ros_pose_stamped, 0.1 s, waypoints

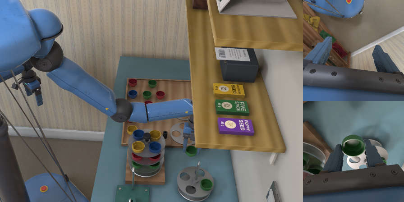R 491 -589 946, -17 -12 -98, 59 -81 -1, 50. L 181 207 906, 1 0 -100, 0 100 0, 94. Base. Camera -373 -1149 2085, 55 52 -65, 71 -70 5
right_pose: {position: {x: 0.4906, y: -0.5889, z: 0.9455}, orientation: {x: 0.946, y: 0.307, z: -0.102, w: 0.030}}
right_gripper: {position: 0.0500}
left_pose: {position: {x: 0.1807, y: 0.2068, z: 0.9063}, orientation: {x: 0.001, y: 1.000, z: -0.001, w: 0.004}}
left_gripper: {position: 0.0940}
base: {forward: 0.0000, left: 0.0000, turn_left: 0.000}

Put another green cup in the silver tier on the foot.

right_pose: {position: {x: 0.4806, y: -0.6141, z: 0.9416}, orientation: {x: 0.944, y: 0.312, z: -0.100, w: 0.033}}
right_gripper: {position: 0.0419}
left_pose: {position: {x: 0.1807, y: 0.2070, z: 0.9067}, orientation: {x: 0.001, y: 1.000, z: 0.001, w: 0.006}}
